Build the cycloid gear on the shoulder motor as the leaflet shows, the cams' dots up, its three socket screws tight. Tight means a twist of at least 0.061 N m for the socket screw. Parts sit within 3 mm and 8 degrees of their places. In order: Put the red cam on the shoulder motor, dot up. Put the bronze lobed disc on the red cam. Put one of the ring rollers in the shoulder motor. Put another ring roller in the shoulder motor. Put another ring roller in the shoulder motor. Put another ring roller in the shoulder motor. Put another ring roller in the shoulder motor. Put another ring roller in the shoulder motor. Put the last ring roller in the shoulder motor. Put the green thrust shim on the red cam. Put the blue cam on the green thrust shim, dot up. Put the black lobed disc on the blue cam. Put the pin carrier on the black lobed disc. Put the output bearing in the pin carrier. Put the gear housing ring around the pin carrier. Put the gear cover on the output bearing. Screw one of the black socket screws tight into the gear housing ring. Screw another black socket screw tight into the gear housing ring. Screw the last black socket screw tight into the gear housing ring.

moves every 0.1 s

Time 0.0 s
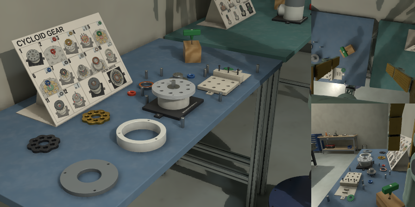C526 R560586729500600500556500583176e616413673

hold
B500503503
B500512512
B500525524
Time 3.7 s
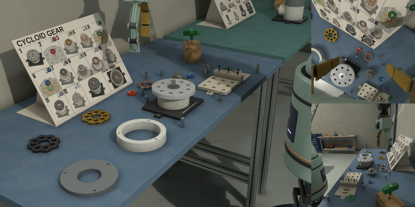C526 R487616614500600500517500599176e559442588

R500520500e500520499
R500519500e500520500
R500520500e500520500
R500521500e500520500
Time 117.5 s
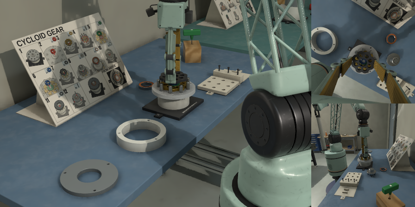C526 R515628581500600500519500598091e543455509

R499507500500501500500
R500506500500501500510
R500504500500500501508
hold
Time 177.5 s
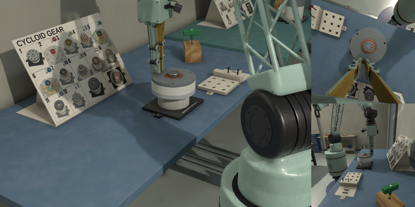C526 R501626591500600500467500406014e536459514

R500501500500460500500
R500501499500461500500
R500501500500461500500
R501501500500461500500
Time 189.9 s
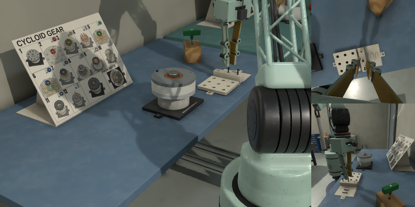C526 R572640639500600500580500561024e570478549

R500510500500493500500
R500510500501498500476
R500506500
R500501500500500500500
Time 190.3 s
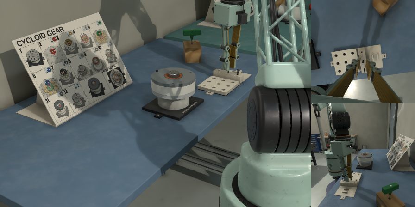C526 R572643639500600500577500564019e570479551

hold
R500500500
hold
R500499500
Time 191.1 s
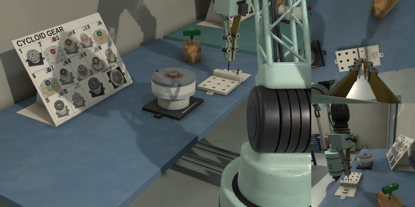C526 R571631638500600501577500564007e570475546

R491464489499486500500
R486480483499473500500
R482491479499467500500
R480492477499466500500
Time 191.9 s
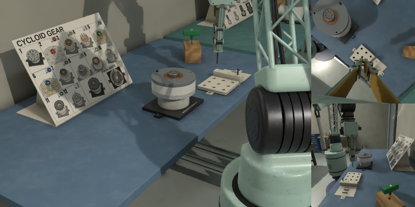C526 R556619620501600501494499600007e563462528

R480492477498466500500
R481493477498466501500
R481493476499466501500
R481492477499466501500
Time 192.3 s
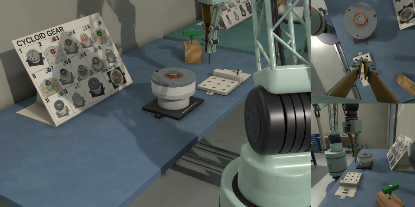C526 R548616610501600501444499583007e559458519

R480492476499466500500
R480493477498466500500
R480493476498466501500
R481493477498466501500
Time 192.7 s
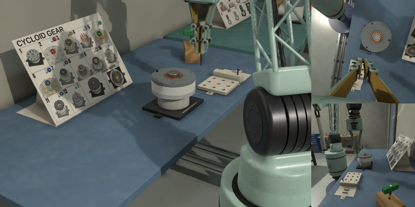C526 R539613599501600501410500543007e556454510

R481493477499467501500
R482494479499469501500
R486496483499473501500
R490499488499479501500
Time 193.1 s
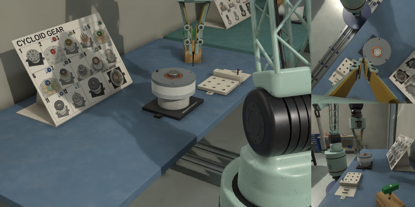C526 R532611591500600501400500500007e554450503

R493505492498488501500
R496508495499495500500
R498506499
hold
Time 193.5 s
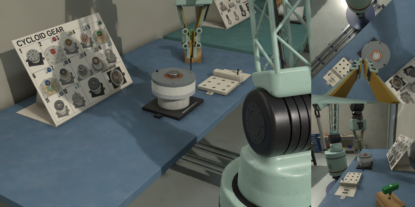C526 R530613589501600500400501492007e553451503

R500500500
hold
R500501500
R501505500
R501510500
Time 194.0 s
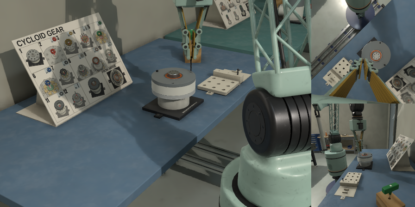C526 R531615589500600500400500492007e553451504

R500514500
R500517500
R500520500
R500519500
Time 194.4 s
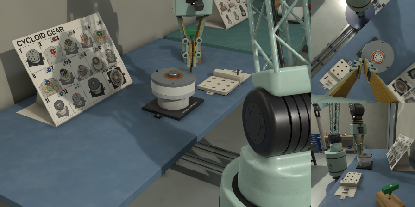C526 R531622589500600500400500492006e551453509

R500515500
R500511500
R500505500
R500503500
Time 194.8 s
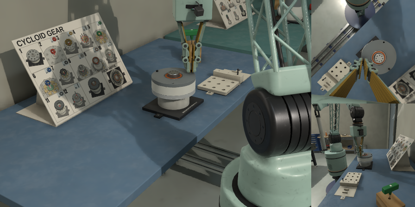C526 R531626589500600500400500492006e551455511

hold
hold
R500503500500517500500
R500503500500534500500
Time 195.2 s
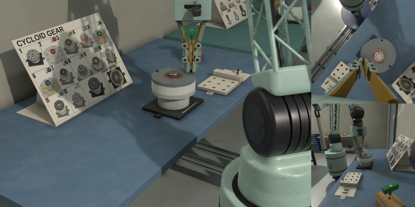C526 R531626589500600500400500510006e551454511

R500503500500539500500
R500503500500539500500
R500503500500539500500
R500503500500540500500
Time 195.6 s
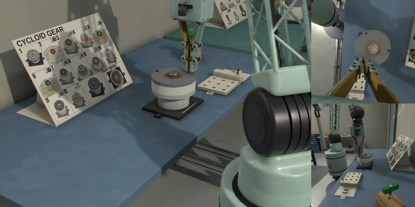C526 R531626589500600500423500564006e551455511

R500503500500540500500
R500503500500539500500
R499503500500539500500
R499503500500540500500
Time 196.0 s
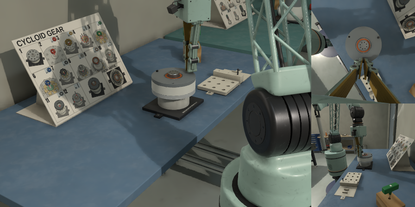C526 R531626589501600500473500596006e551455511

R499503500500540500500
R500503500500540501500
R500503500500539501500
R499503500500539500500
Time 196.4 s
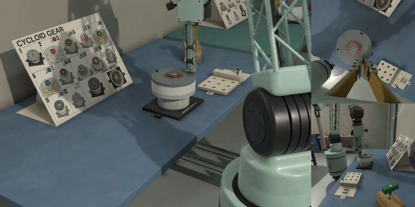C526 R531626589500600500533500594006e551454511

R499503500500540499500
R499503500500540500500
R500503500500539501500
R500503501500539501500
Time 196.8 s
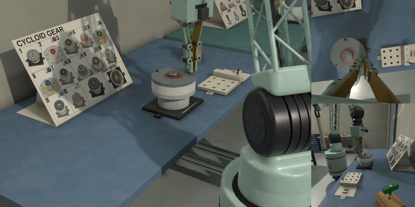C526 R531626589500600500581500559006e551455511

R499503501500540500500
R499503500500540500500
R499503500500540500500
R500503501500539501500
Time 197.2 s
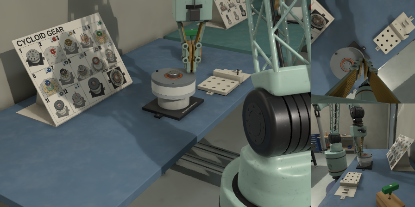C526 R531626589500600500600500502006e551455511

R500503501500540501500
R500503501500540500500
R499503500500539499500
R500503500500539500500
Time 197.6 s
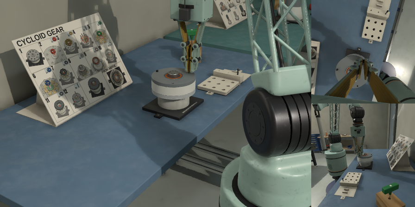C526 R530626589501600500584499445006e550455512

R500503500501540501500
R500503500500540501500
R500503501500540500500
R500503501500539500500
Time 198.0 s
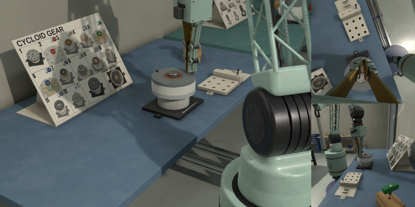C526 R531626589500600500537500407006e551455511

R500503500500540500500
R500503500500540500500
R500503500500539500500
R500503500500539500500
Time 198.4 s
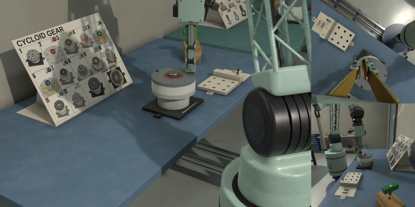C526 R530626589500600500478500402006e551455511

R500503500500540500500
R500503500500540500500
R500503500500539500500
R500503500500540500500
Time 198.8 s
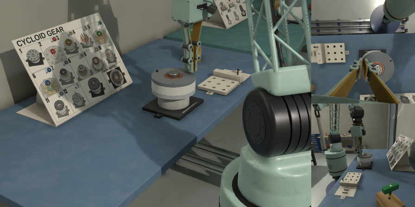C526 R531626589500600500426500432006e551455511

R500503500500539500500
R500503500500526500500
R500503500500510500500
hold
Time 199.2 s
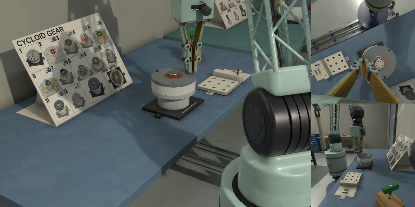C526 R531626589500600500409500458006e551455511

hold
R500500500
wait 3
R500500500500500500510
R500500500500500500508
hold
hold
